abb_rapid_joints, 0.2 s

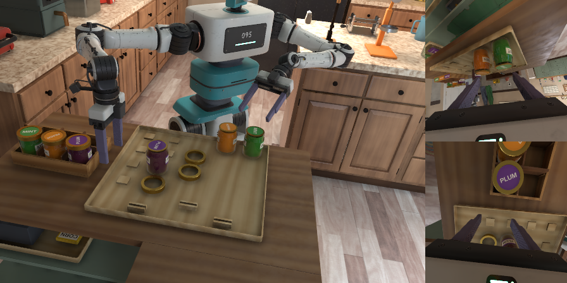R joints 70 102 -66 92 94 -94 -51, 299 -616 999, 0 0 -100, -66 75 0, 85. L joints 76 31 -86 128 43 -41 42, 384 -131 1045, 30 -83 -47, 94 34 0, 95. Torso joints 389. Base. Camera 1176 -938 1636, -66 52 -54, 58 81 8
T_ROB_R: MoveAbsJ [69.7,102.2,-66.4,91.9,94.3,-93.7,-50.9], vmax, fine, tool0;
T_ROB_R: g_MoveTo 84.6;
T_ROB_L: MoveAbsJ [76.3,30.7,-86.5,127.5,42.6,-41.1,41.6], vmax, fine, tool0;
T_ROB_L: g_MoveTo 95.0;
Set_torso [389.1];
Set_base [0.0,0.0,0.0];

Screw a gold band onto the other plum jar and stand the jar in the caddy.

T_ROB_R: MoveAbsJ [68.5,95.5,-65.5,92.0,92.2,-93.0,-63.5], vmax, fine, tool0;
T_ROB_L: MoveAbsJ [76.3,30.7,-86.5,127.5,42.6,-41.0,41.6], vmax, fine, tool0;
